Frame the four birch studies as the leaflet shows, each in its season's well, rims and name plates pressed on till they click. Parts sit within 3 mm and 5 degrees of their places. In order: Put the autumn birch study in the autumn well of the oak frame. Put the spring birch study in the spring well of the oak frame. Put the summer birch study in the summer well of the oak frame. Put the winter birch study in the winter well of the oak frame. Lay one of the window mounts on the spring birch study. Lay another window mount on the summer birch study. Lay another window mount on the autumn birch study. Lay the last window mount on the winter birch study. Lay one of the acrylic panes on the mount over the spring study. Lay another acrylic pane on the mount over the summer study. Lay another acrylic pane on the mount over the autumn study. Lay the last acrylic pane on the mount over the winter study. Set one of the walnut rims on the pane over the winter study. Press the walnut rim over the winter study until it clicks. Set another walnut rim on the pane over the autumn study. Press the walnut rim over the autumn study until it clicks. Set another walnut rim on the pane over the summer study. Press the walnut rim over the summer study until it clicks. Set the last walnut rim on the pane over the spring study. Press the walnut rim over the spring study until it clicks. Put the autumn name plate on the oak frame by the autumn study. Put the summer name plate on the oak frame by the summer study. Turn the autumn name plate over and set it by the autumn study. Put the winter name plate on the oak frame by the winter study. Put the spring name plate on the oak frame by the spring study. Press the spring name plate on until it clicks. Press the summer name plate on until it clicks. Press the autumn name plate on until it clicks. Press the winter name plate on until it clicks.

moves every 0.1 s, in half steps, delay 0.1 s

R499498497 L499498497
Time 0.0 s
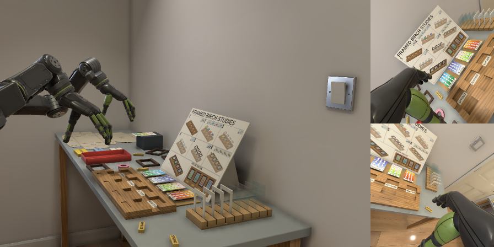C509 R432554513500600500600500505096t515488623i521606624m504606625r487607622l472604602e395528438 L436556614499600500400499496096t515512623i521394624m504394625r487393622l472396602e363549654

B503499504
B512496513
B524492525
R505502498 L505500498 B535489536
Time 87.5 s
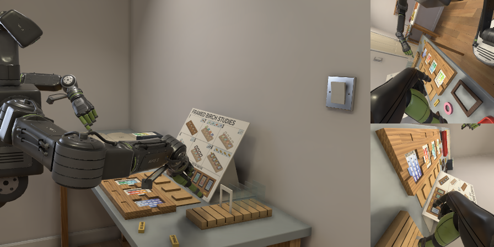C509 R509591519563570533455498589053t515500625i515593626m506544574r490540566l478539559e451547421 L405572634540590514467500594064t515507624i515400625m506456575r490460566l478461559e307524643

R557518487513500471500
R558522494510500478500
R549522499506500487500e514524518
R533518500
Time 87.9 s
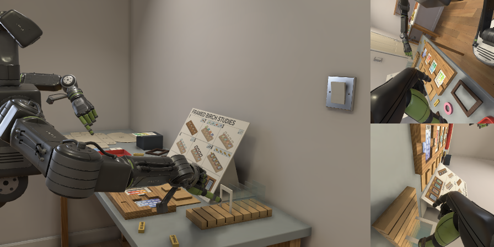C509 R523594516576551539455498589053t515500625i515593626m506544574r490540566l478539559e450552421 L405572634540590514467500594064t515507624i515400625m506456575r490460566l478461559e307524643

R517508501
R504504500501500498500
R498498499501500498500
R498498499
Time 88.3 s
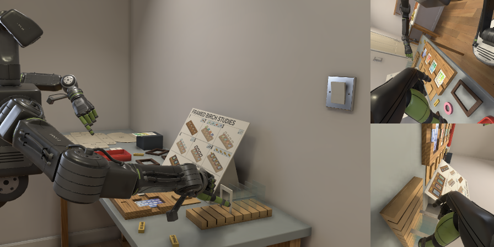C509 R527596516578549540455498589053t515500625i515593626m506544574r490540566l478539559e452554423 L405572634540591514467500594064t515507624i515400625m506456575r490460566l478461559e307524643

hold
hold
R499500502
hold
hold
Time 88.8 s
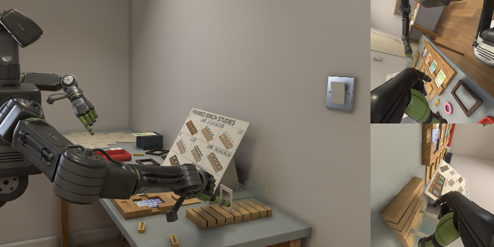C509 R527596516578549540455498589053t515500625i515593626m506544574r490540566l478539559e452554423 L405572634540591514467500594064t515507624i515400625m506456575r490460566l478461559e307524643

hold
R513504506
R525512512
R527516513498500499500
R524514511
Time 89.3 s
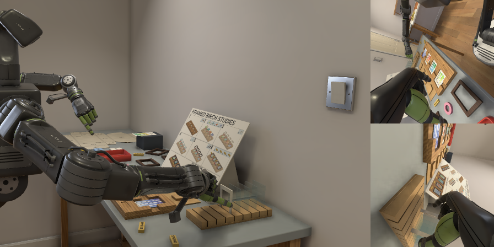C509 R530598517578549540455498589053t515500625i515593626m506544574r490540566l478539559e454556426 L405572634540590514467500594064t515507624i515400625m506456575r490460566l478461559e307524643

R513506506
R504500502
hold
Rt500510500i500490500
Ri500489500
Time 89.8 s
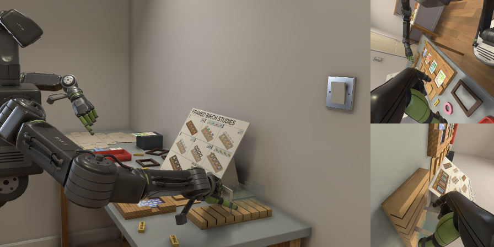C509 R533600519578549539455499589053t515500625i515593626m506544574r490540566l478539559e456558428 L405572634540591514467500594064t515507624i515400625m506456575r490460566l478461559e307524643

Rt500509500i500491500
Rt500502500i500498500m500500499l501500499
Ri501499500m500500497r500501498l501500498
Rt500503500i501497500r500500497l501500497
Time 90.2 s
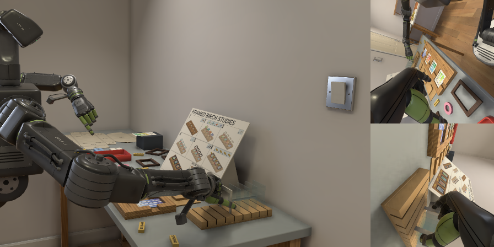C509 R533600519578549539455499589041t515508625i515585626m506544574r490540566l479539559e456558428 L405572634540591514467500594064t515507624i515400625m506456575r490460566l478461559e307524643

Rm500500497r500500497
Rm500500497r500500497l500500498
Rl500501498
Rr500501499
hold
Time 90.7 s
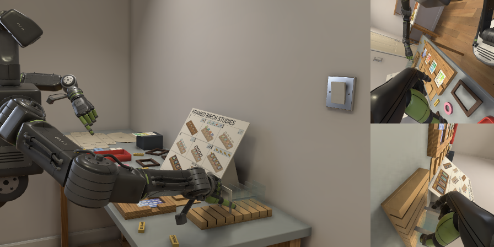C509 R533600519578549539455499589041t515509625i515585626m506544569r490540561l479540555e456558428 L405572634540591514467500594064t515507624i515400625m506456575r490460566l478461559e307524643

R501492498
R501478498
R494466499498500504500
R485458500496500509500
R475462497492500516500
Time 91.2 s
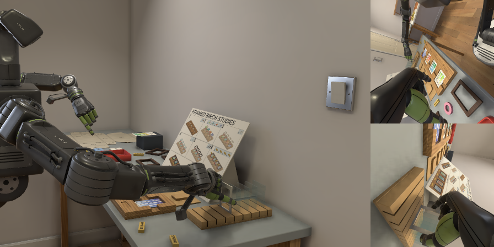C509 R533596519577550539455499589041t515509625i515585626m506544569r491541561l479540555e456556428 L405572634540591514467500594064t515507624i515400625m506456575r490460566l478461559e307524643

R465476495488500525500
R460486497486502531500e504466497
R457490498483502532500e506466501
R457490498483502532500
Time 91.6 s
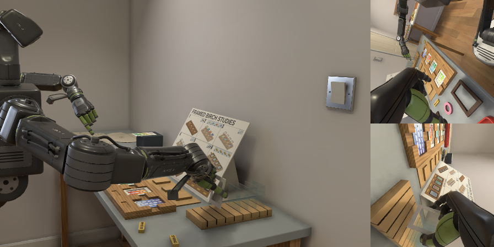C509 R525591518568565534456499590041t515509625i515585626m506544569r491541561l479540555e456548426 L405572634540591514466500594064t515507624i515400625m506456575r490460566l478461559e307524643

R456492499485502533500
R459492503485500533500t501503500r499500499
R460496506482500534500
R460498510482502534500
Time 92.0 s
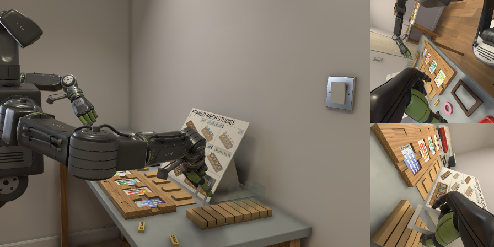C509 R515590518550583525457499590041t515509625i515585626m506544569r490541561l479540555e458544427 L405572634540591514467500594064t515507624i515400625m506456575r490460566l478461559e307524643

R459498512483502532500
R460498515485500533500
R461502517485500533500
R462504520483500532500
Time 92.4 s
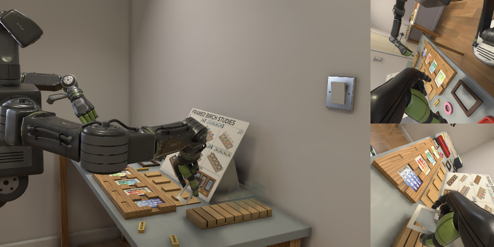C509 R505591520527595513457500590041t516509625i515585626m506544569r490541560l479540555e462543433 L405572634540591514467500594064t515507624i515400625m506456575r490460566l478461559e307524643

R463506523483502532500
R464508525483502532500e525492540
R465510523483500532500
R466512522485500533500
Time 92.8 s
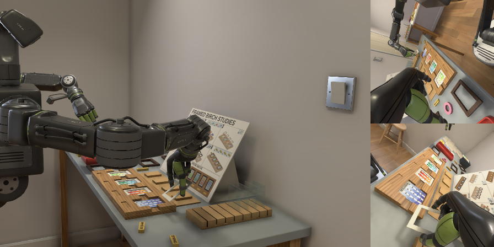C509 R496593524503600500458501591041t516509625i515585626m506544569r490541560l479540555e468542441 L405572634540591514467500594064t515507624i515400625m506456575r490460566l478461559e307524643

R464516521485502533500
R464516521484502530500
R467518520484500530500
R469520519487500527500
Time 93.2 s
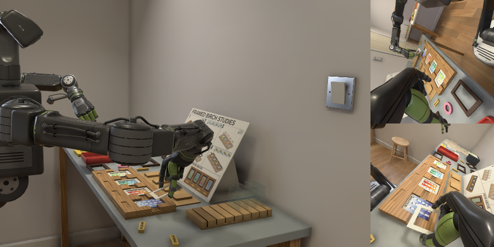C509 R488596529479597488458502591041t516509625i515585626m506544569r490541560l479540555e472543451 L405572634540591514466500594064t515507624i515400625m506456575r490460566l478461559e307524643

R468524516490500522500
R468524512493500515500
R472522509497500507500
R480516506
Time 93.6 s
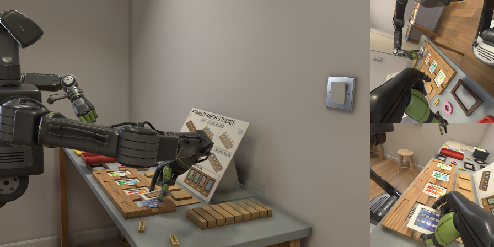C509 R480601532463591480458502591041t516509625i515585626m506544569r490541560l479540555e475547457 L405572634540591514466500594064t515507624i515400625m506456575r490460566l478461559e307524643

hold
hold
hold
hold
hold
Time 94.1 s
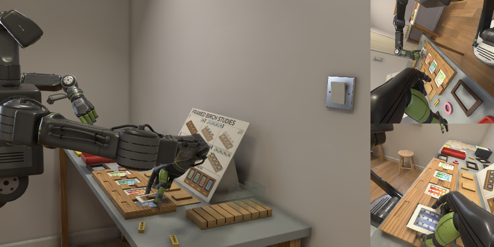C509 R478603533462590480458502591041t516509625i515585626m506544569r490541560l479540555e474548458 L405572634540591514467500594064t515507624i515400625m506456575r490460566l478461559e307524643

R499498497
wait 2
R496506500
R490512502503500499500
R489510504
R492506503
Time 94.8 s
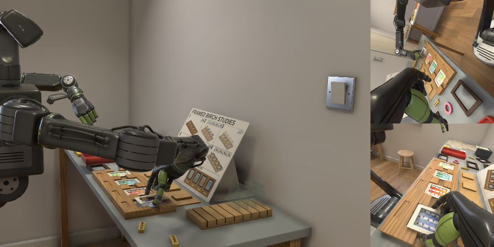C509 R477604534462591481458502591041t516509625i515585626m506544569r490541560l479540555e474549457 L405572634540591514467500594064t515507624i515400625m506456575r490460566l478461559e307524643

R493504501
hold
R499502497503500499500
R499504497505500498500
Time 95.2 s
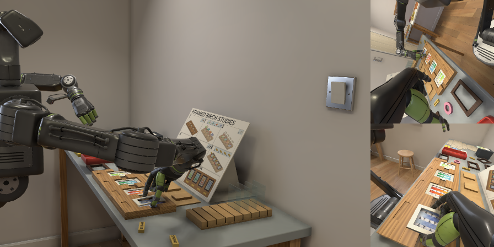C509 R476606534463591481458501591041t516509625i515585626m506544569r490541560l479540555e474550457 L405572634540591514467500594064t515507624i515400625m506456575r490460566l478461559e307524643

hold
R499500497
Rt500501500i500499500
Rt500499500i500501500
Rt500497500i500503500
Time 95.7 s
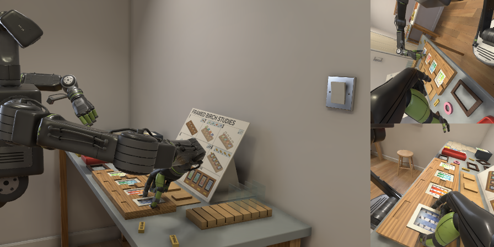C509 R476606534463591483458500591041t516508625i515585626m506544569r490541560l479540555e474550456 L405572634540591514467500594064t515507624i515400625m506456575r490460566l478461559e307524643

Rt500497500i500503500
Ri500503500
Ri500502500m500500503r500500502l500500502
Rt500499500m500500504r500500503
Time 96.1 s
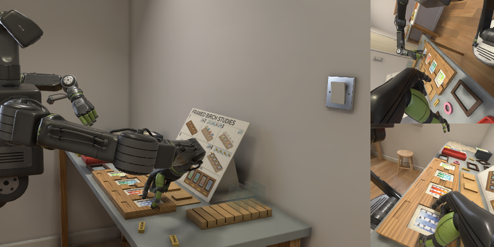C509 R475606534463591483458500591046t516505625i515588626m506544569r490541560l479540555e474550456 L405572634540591514467500594064t515507624i515400625m506456575r490460566l478461559e307524643

Ri500501500m500500504r500501503
Rt499499500m500500503r500500502l500500502
Rr500500502
R499496497
R499484497r500500502e502488501
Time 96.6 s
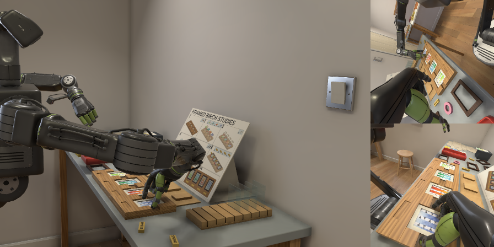C509 R476606534463591483458500591047t515504625i515589626m506544574r490541565l478540558e474550456 L405572634540591514467500594064t515507624i515400625m506456575r490460566l478461559e307524643

R501470498l501499501e501482498
R510462493503500493500e499478488
R519460487509498485500t500496500i500504500
R527470480514498475500
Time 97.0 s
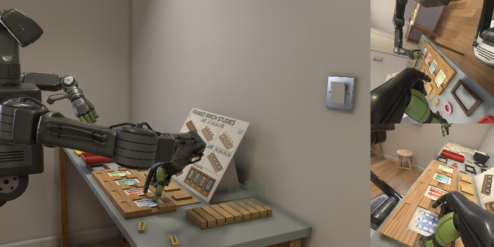C509 R477600534467593485457500590048t515504625i515590626m506544574r490541566l479539559e474547455 L405572634540591514467500594064t515507624i515400625m506456575r490460566l478461559e307523643

R535480477514500469500
R538486476516500466500
R540486477518500466500
R539488474518500466500
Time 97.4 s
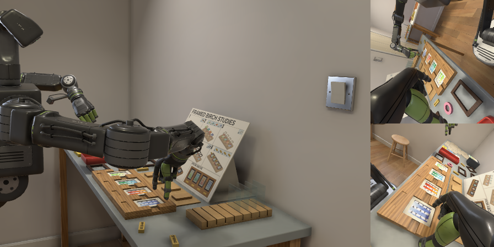C509 R486596529490599496457500590053t515501625i515593626m506544574r490541566l479539559e470544446 L405572634540591514467500594064t515507624i515400625m506456575r490460566l478461559e307524643

R539488474518500466500
R539488474516500466500
R540490475516500466500e473492459
R538490476518498466500
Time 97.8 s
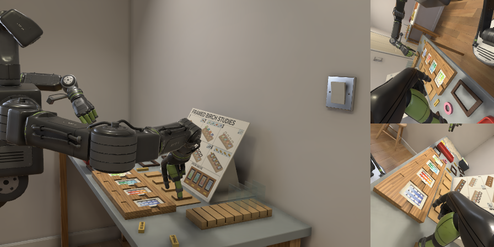C509 R495594524516598508457499590053t515501625i515593626m506544574r490541566l479539559e465543437 L405572634540591514467500594064t515507624i515400625m506456575r490460566l478461559e307524643

R538490476518498466500
R540492477516500466500
R541494479516500466500
R541496484518500466500
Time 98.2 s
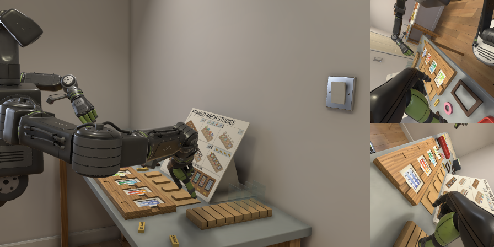C509 R505592520540589520456499590053t515501625i515593626m506544574r490541566l479539559e458543428 L405572634540591514467500594064t515507624i515400625m506456575r490460566l478461559e307524643

R543498484518500466500
R543500489518500466500
R545504494516500466500
R547510500516498466500
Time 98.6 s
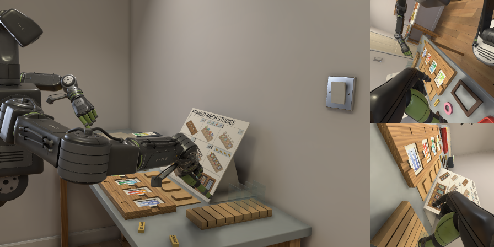C509 R515591517562572531456499590053t515501625i515593626m506544574r490541566l479539559e454545424 L405572634540591514467500594064t515507624i515400625m506456575r490460566l478461559e307524643

R549512503517498468500
R553518505515500472500
R555520506511500476500
R548518505505500485500
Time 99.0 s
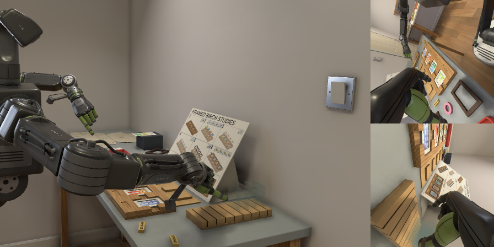C509 R527593518576553538456498590053t515501625i515593626m506544574r490541566l479539559e454551424 L405572634540590514467500594064t515507624i515400625m506456575r490460566l478461559e307524643

R536514503e515518520
R519506502501500498500e508506511
Re503500504
hold
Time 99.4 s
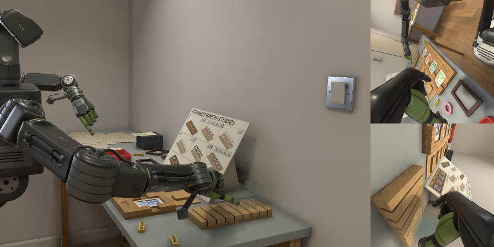C509 R534596519578549539455499590053t515501625i515593626m506544574r490541566l479539559e456555428 L405572634540591514466500594064t515507624i515400625m506456575r490460566l478461559e307524643

hold
hold
hold
R511506505
R521514512
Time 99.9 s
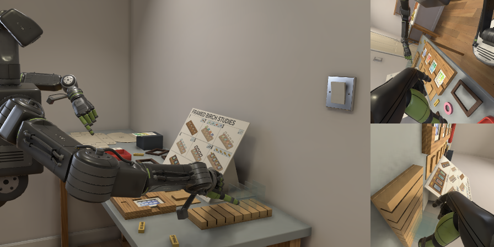C509 R534596519578549539456499590053t515501625i515593626m506544574r490541566l479539559e456555428 L405572634540591514467500594064t515507624i515400625m506456575r490460566l478461559e307523643

R526518514
R524516511
R513508506
hold
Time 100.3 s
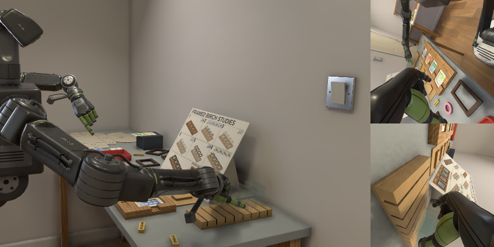C509 R540600522578549539456499590053t515501625i515593626m506544574r490541566l479539559e459559433 L405572634540591514467500594064t515507624i515400625m506456575r490460566l478461559e307524643

hold
R498498499t500504500i500495500
Rt500510500i500489500
hold
